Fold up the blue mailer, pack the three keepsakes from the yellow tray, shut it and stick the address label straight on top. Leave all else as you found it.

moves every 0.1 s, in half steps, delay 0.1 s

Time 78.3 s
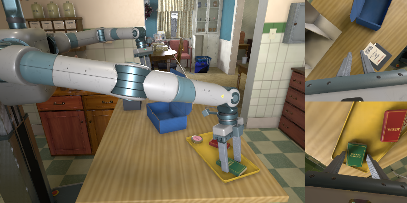C523 R569630392513598484578500563073e481540378 L490583554519597483433500426030e406521612

R496498500500500500497
hold
R496496498500500500497
hold
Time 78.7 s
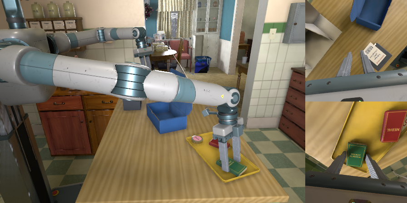C523 R569630392513598484578500563066e481540378 L490583554519597482433500426030e406521612

R496496498500500500497
hold
R497498501500500500497
hold
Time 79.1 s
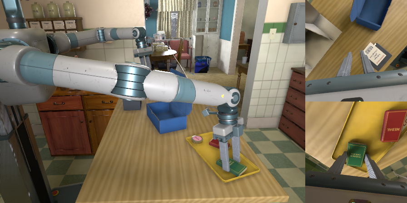C523 R569630392513598484578500563060e481540378 L490583554519597483433500426030e406521612

R496498500500500500497
hold
hold
hold
R496472498e504482509
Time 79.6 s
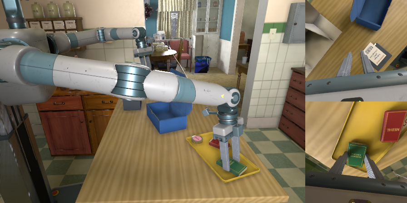C523 R569630392513598484578500563059e481540378 L490583554519597482433500426030e406521612

R496442498
R498406499
R494384503500498500500
R480380517500488500500
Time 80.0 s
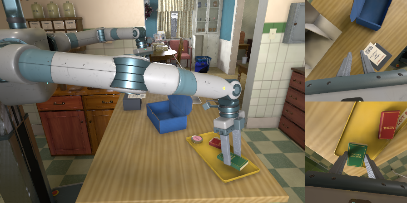C523 R569621392513598484578500563059e481534376 L490583554519597482433499426030e406521612

R461390536500474500500
R436422562500454500500e480438444
R415452584500434500500e478450443
R394478603499418502500e478466448
